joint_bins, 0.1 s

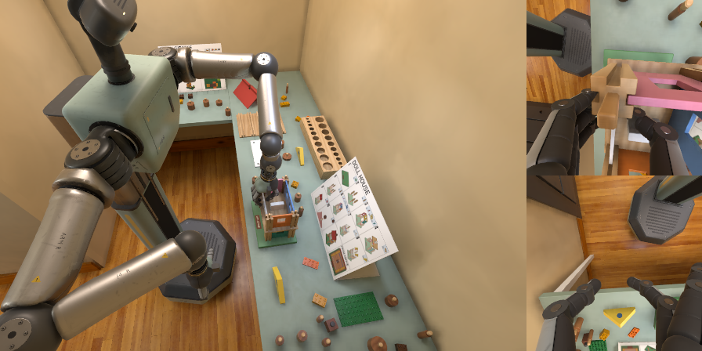R joints 99 86 -117 137 -77 -13 35, 299 -372 190, -1 0 -100, -26 97 1, 37, tips 0 -29 145, 23 102 129, 0 26 147, -23 101 131. L joints 95 7 -119 95 -60 8 12, 453 -6 151, -9 -2 -100, 97 24 -9, 18, tips 0 19 145, 23 -17 146, 0 -17 147, -23 -17 147. Torso joints 843. Base. Camera 489 -596 1035, -4 63 -78, 100 9 2

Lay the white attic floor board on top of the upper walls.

128 128 128 128 128 128 128 75 128 128 128 128 128 128 128 128 128 128 128 128 131 128 129 134 126 124 133 37 128 128 128 128 128 128 128 128 128 128 128 128 128 128 128 128
